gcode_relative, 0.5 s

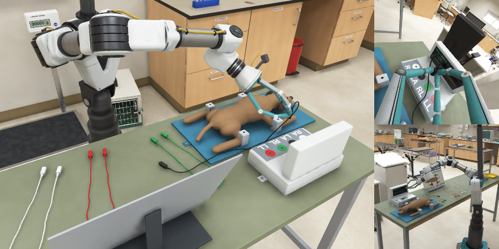R 791 102 182, 84 16 -51, 20 -98 2, 5, tips 0 -15 198, 2 5 196, -4 4 198. Base. Camera 987 -772 728, -45 67 -59, 82 57 3

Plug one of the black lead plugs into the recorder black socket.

G91 G1 X14.1 Y15.1 Z-36.5 A-0.1 B-0.5 C-0.1 S16.2
M100 (thumb) 0.0 -7.1 3.5
M100 (index) 9.0 5.5 6.9
M100 (middle) -9.5 5.5 7.0
